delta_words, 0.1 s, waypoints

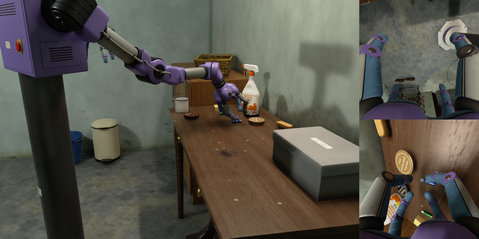R 289 463 1570, 52 84 15, -76 38 52, 54, tips 0 -37 179, 36 0 179, 0 37 179, -37 0 179. L -472 190 1774, 0 100 0, 68 0 -73, 195, tips 0 110 179, 110 0 179, 0 -110 179, -110 0 179. Camera 516, -1 30 95, 100 2 0

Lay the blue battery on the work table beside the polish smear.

R right 11 down 7 away 1 tipaway 0 open 1t500500499i500500500m500500500r500500500 L right 0
